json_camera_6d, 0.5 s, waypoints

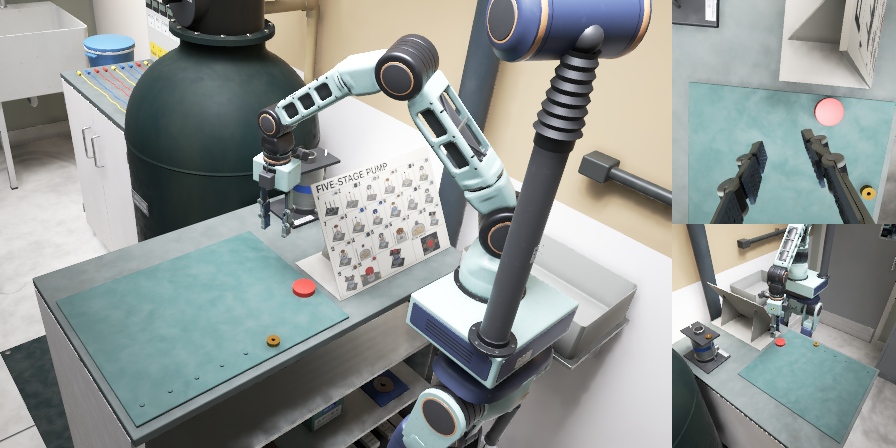R -146 0 1446, -7 81 59, 87 34 -36, 47. Base. Camera 974, 8 -83 -55
{"arm": {"position": [-0.146, 0.000, 1.446], "rotation": [0.492, -0.481, 0.726, 0.868, 0.341, -0.362], "gripper": 0.047}, "base": [0.000, 0.000, 0.000]}

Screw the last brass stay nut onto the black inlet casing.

{"arm": {"position": [-0.140, 0.091, 1.369], "rotation": [-0.056, -0.623, 0.780, 0.994, 0.040, 0.103], "gripper": 0.047}, "base": [0.000, 0.000, 0.000]}
